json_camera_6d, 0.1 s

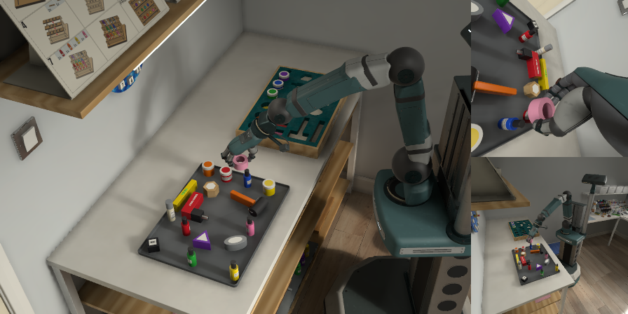R 15 11 1819, -4 50 86, -96 21 -16, 39, tips 15 19 124, 21 73 126, 4 72 125. Base. Camera 1338, -6 -75 -66
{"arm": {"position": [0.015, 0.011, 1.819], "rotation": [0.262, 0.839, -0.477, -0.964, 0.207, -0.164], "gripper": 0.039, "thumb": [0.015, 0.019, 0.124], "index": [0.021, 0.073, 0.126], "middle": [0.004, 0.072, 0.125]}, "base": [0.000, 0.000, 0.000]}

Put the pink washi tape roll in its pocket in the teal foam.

{"arm": {"position": [0.050, -0.022, 1.855], "rotation": [0.169, 0.857, -0.486, -0.986, 0.150, -0.079], "gripper": 0.024, "thumb": [0.015, 0.028, 0.123], "index": [0.020, 0.066, 0.124], "middle": [0.004, 0.069, 0.124]}, "base": [0.000, 0.000, 0.001]}
